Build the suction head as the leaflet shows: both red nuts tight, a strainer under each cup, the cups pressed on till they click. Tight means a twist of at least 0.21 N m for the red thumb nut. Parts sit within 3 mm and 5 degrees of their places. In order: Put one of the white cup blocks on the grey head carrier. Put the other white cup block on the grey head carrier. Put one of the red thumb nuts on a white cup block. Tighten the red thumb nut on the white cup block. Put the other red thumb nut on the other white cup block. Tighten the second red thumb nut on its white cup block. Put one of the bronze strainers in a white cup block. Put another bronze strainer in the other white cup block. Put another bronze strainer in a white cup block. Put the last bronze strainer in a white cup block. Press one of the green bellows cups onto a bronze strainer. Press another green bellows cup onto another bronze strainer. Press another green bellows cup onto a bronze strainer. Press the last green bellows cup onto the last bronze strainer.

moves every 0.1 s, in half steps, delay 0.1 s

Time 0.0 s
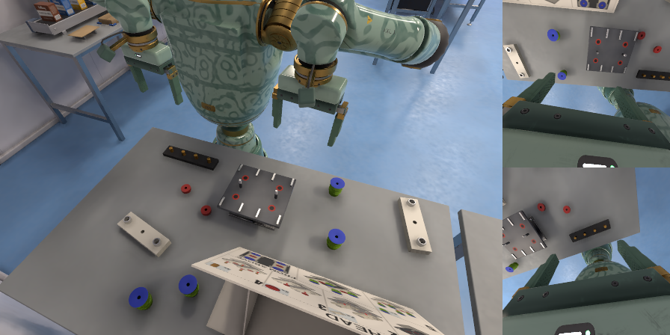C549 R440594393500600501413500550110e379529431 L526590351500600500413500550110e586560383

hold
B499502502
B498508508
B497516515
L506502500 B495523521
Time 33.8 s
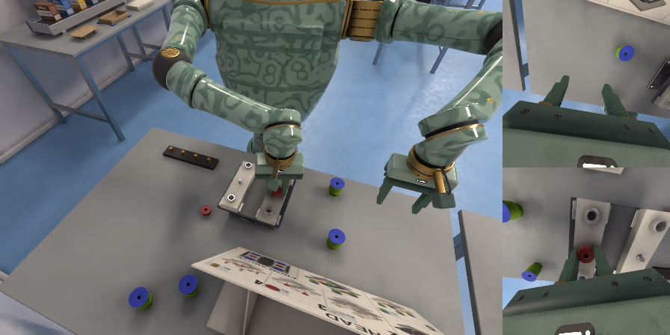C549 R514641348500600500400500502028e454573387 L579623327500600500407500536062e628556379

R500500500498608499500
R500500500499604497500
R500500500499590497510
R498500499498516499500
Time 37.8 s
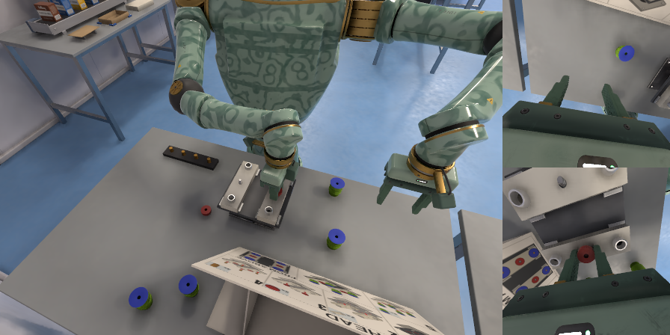C549 R514641348500600500543500590028e457594392 L579623326500600500407500536062e628556379

R498500499500606500500
R498500499498606499500
R500500500500606500500
R500500500500606500500e499492497
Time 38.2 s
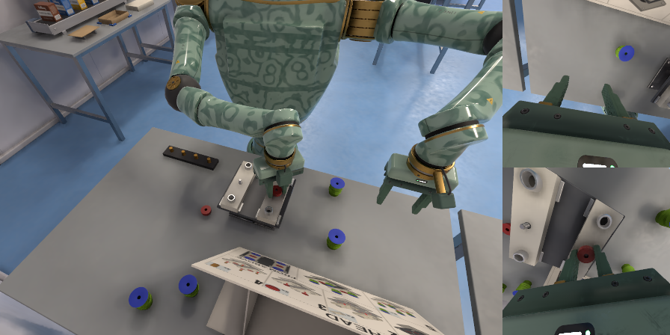C549 R514641348500600500595500531028e456591391 L579623326500600500407500536062e628556378

R500500500498606499500
R500500500498608499500
R500500500498608499500
R500500500498606499500
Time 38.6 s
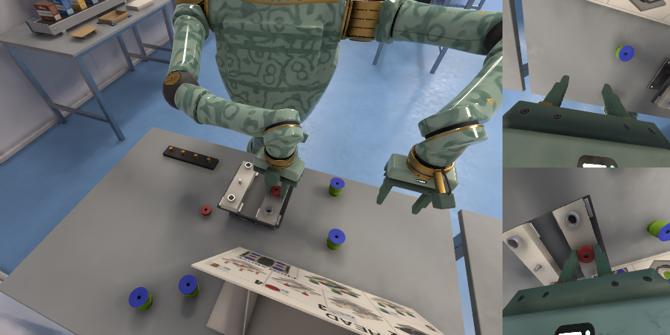C549 R514641348500600500588500452028e455588390 L579623326500600500407500536062e628556378

R500500500499606497500
R500500500499606497500
R500500500498606499500
R500500500498606499500
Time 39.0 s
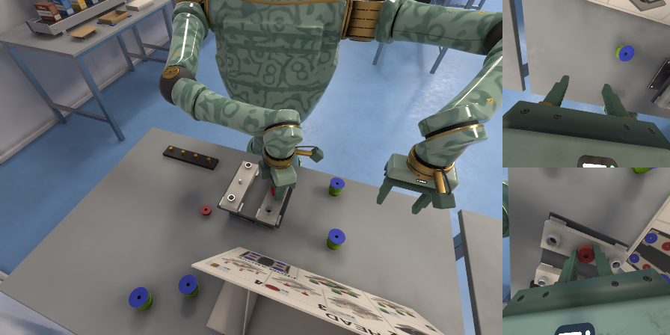C549 R514641348500600500524501403028e454584389 L579623326500600500407500536062e628556378

R500500500498608499500
R500500500498606499500
R500500500498608499500
R500500500498606499500
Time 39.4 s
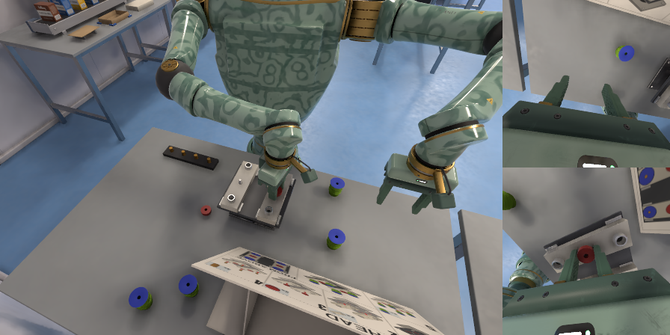C549 R514641348500600501437500422028e454580388 L579623326500600500407500536062e628556378

R500500500498606499500
R500500500498606499500
R500500500500606500500
R500500500500606500500
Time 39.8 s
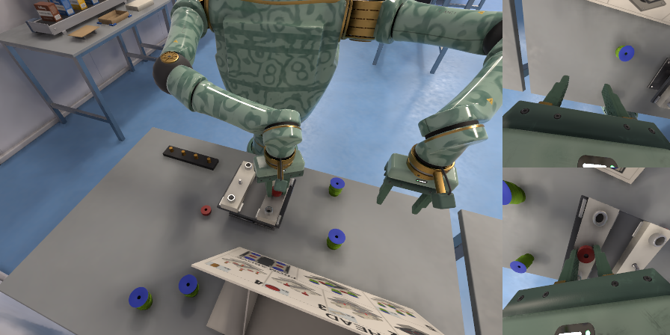C549 R514641348500600500400500492028e454575387 L579623326500600500407500536062e628556378

R500500500500606500500
R500500500498606499500
R500500500498604499500
R500500500498590499510
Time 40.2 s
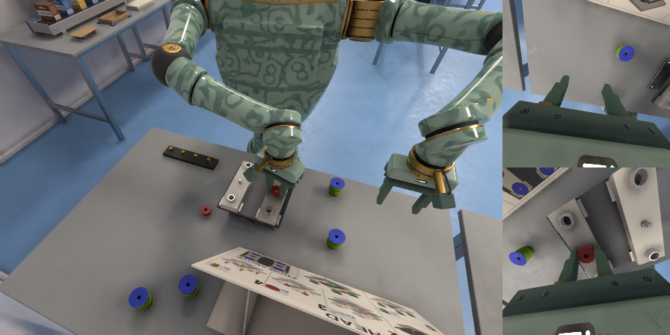C549 R514641348500600501426499567028e455570387 L579623326500600500407500536062e628556378

R500500500498516499500
R500500500498434499500
R499498502500400500500
R500498500500392500500
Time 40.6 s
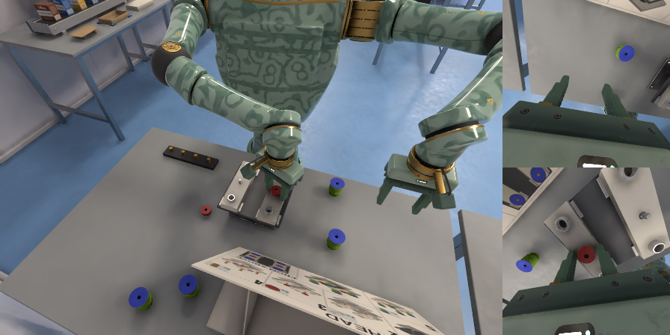C549 R514641348500600500422500562038e455570387 L579623326500600500407500536062e628556378

R500500500500394500500
R500500500499396502500
R500498500499394502500
R499498502500394500500
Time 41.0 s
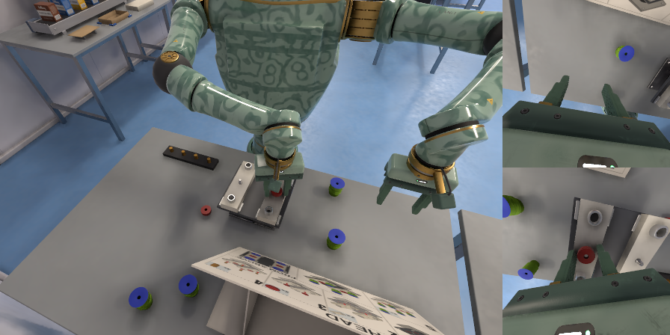C549 R514641348500600500401500485038e454575387 L579623326500600500407500536062e628556378

R499500502500394500500
R500500500499392502500
R500500500499394502500
R500500500499394502500
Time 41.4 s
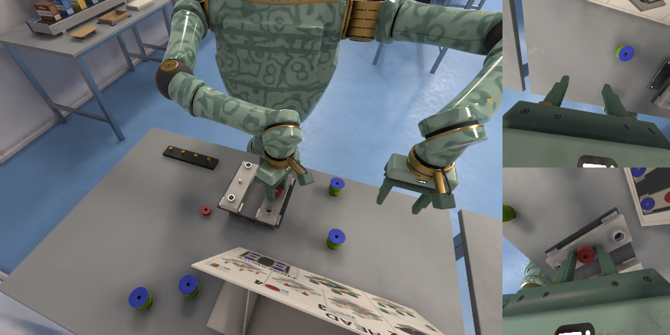C549 R514641348500600500443500418038e454580388 L579623326500600500407500536062e628556379

R501500503500394500500
R501498503500394500500
R499500502499392502500
R500500500499392502500
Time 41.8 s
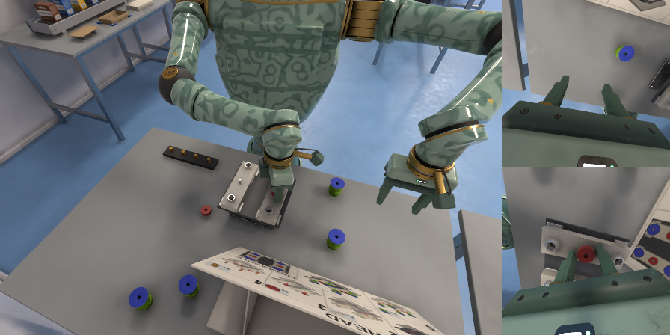C549 R514641348500600500521500402038e454584389 L579623326500600500407500536062e628556378

R500500500499394502500
R500498500499394502500
R501498503500396500500
R500500500500394500500
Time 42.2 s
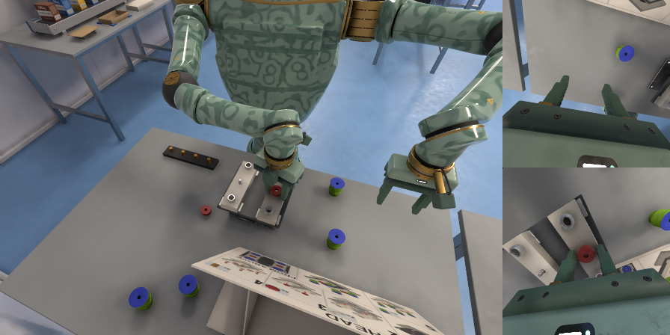C549 R514641348500600500586500448038e455588390 L579623326500600500407500536062e628556378

R500500500499392502500
R501498503499394502500
R499500502500394500500
R500500500500394500500
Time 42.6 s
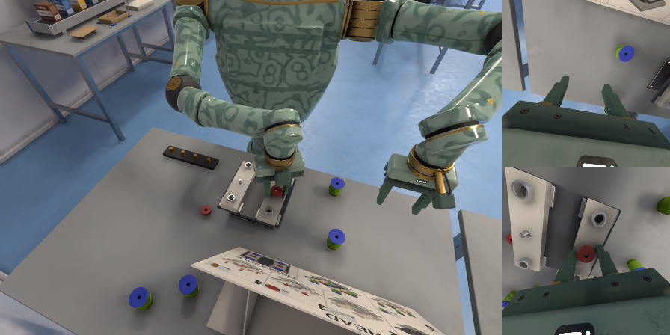C549 R514641348500600500596500528038e456591391 L579623326500600500407500536062e628556378

R500498500499394502500
R499500502499392502500
R499500502500394500500
R500500500500402500500
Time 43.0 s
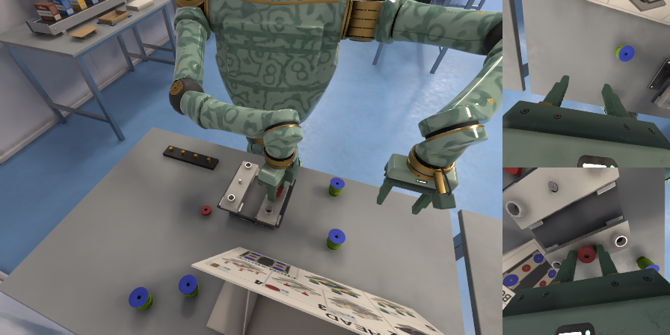C549 R514641348500600500554500584038e457594392 L579623326500600500407500536062e628556378

R500500500500440500500
R501498503500480500500
hold
hold
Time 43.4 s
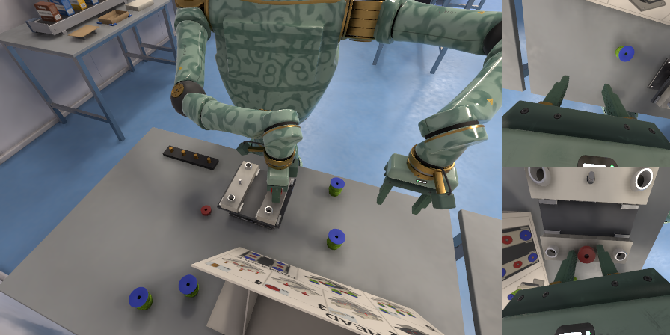C549 R514641348500600500509500600038e458596393 L579623326500600500407500536062e628556378

R500500500500546500461
R500500500500592500500
R500500500500606500500
R500500500500606500500
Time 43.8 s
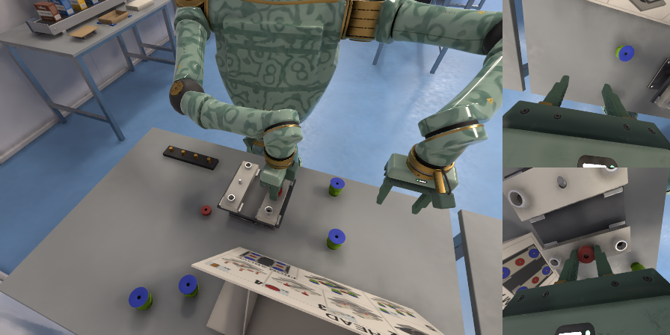C549 R514641348500600500552500586028e457595392 L579623327500600500407500536062e628556378

R500500500498606499500
R500500500498606499500
R500500500499608497500
R500500500499608497500
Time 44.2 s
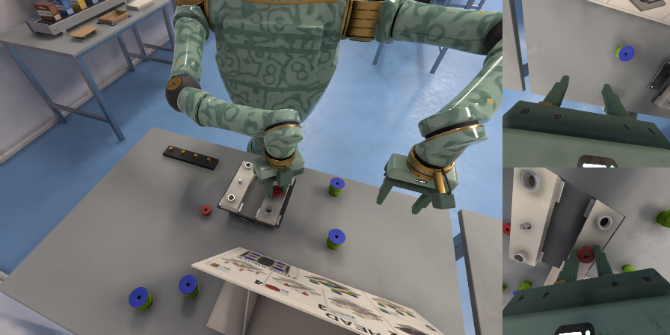C549 R514641348500600500598500521028e456591391 L579623326500600500407500536062e628556378

R500500500501606498500
R500500500499606497500
R500500500499606497500
R500500500499606497500
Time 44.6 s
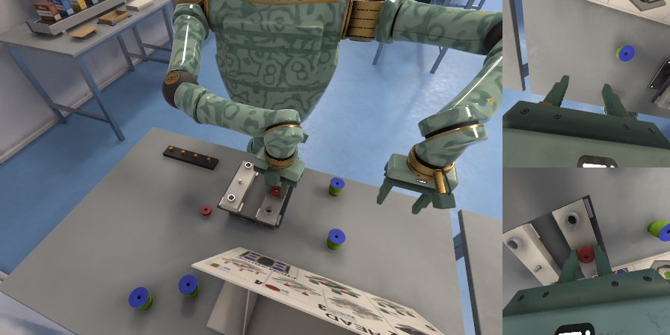C549 R514641348499600500587500451028e455588390 L579623326500600500407500536062e628556378

R500500500498608499500
R500500500498606499500
R500500500498604499500
R500500500498606499500
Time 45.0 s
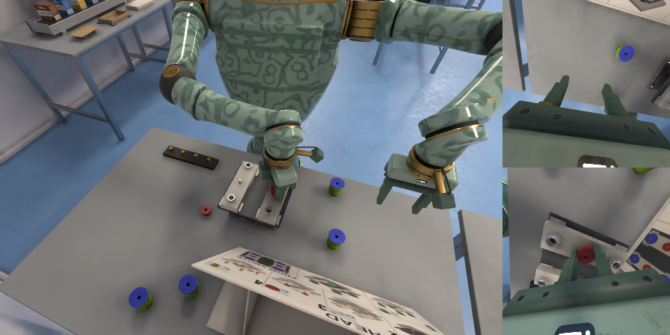C549 R514641348499600500525501403028e455584389 L579623326500600500407500536062e628556378

R500500500498606499500e497490498
R500500500498608499500
R500500500498608499500
R500500500498606499500
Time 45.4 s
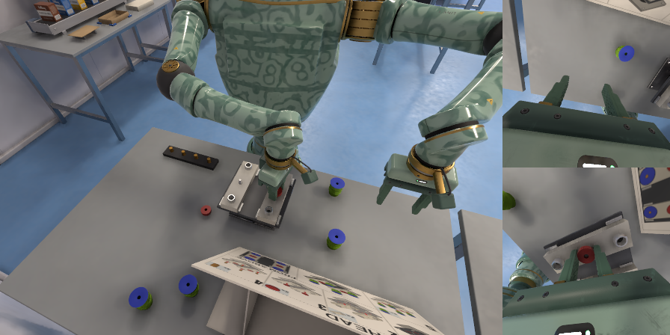C549 R514641348499600501438501422028e454580388 L579623326500600500407500536062e628556378

R500500500498606499500
R500500500498606499500
R500500500498606499500
R500500500498604499500
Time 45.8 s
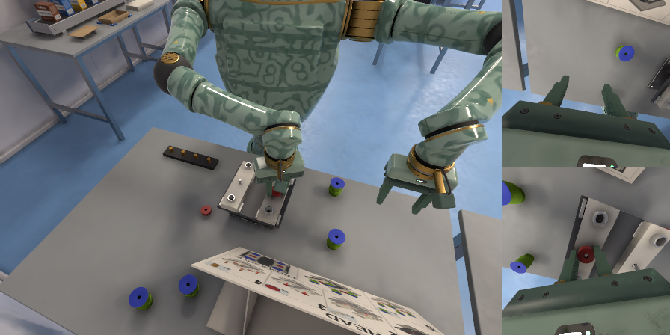C549 R514641348500600501402500482028e454576387 L579623326500600500407500536062e628556378

R500500500498606499500
R500500500498606499500
R500500500498604499500
R500500500498592499510
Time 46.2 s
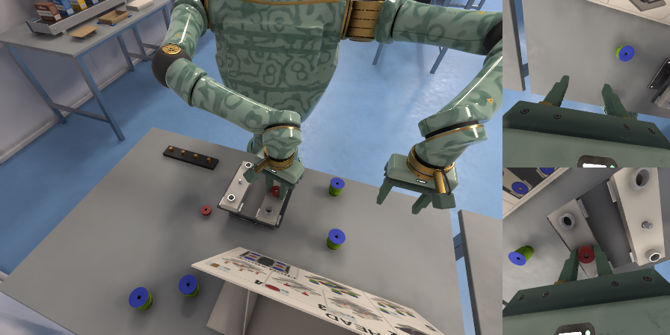C549 R514641348500600501419500559028e455571387 L579623326500600500407500536062e628556378

R500500500498516499509
R500498500500436500500
R499498502500398500500
R500500500497392501500
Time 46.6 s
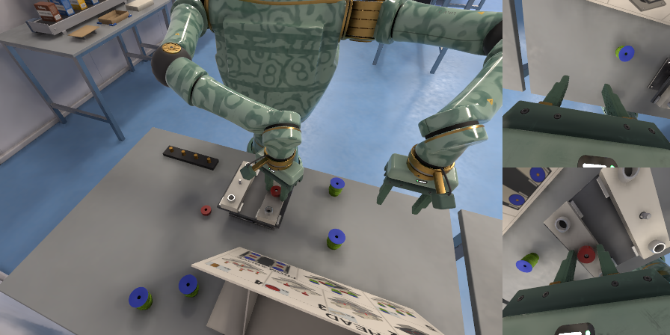C549 R514641348500600501422500563038e455570387 L579623326500600500407500536062e628556378

R500500500499394502500
R499500502499392502500
R502498501500394500500
R500498500500394500500
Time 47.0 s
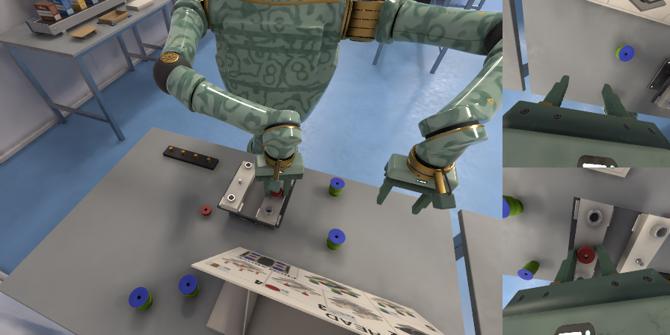C549 R514641348500600500401500485037e454576387 L579623326500600500407500536062e628556379

R499500502499394502500
R499500502499392502500
R500500500501392503500
R500500500499396502500
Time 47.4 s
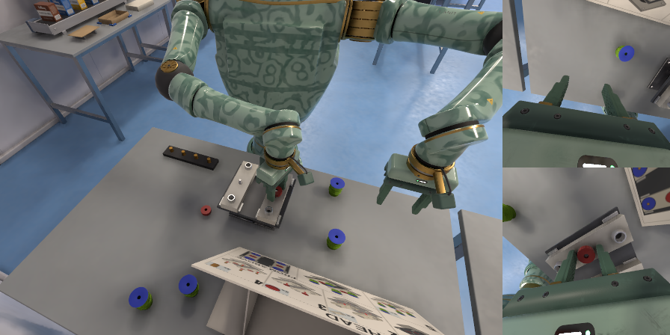C549 R514641348500600500443500418037e454580388 L579623326500600500407500536062e628556379

R501500503500394500500
R499498502500394500500
R500500500499396502500
R500500500499394502500
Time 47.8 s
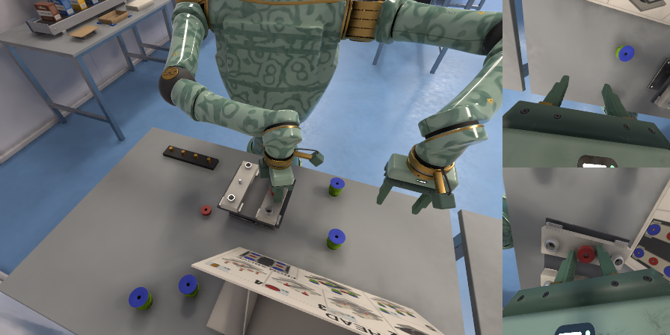C549 R514641348500600500511500401037e454585389 L579623326500600500407500536062e628556379

R500500500499394502500
R500498500500392500500
R501498503500394500500
R501498503499394502500
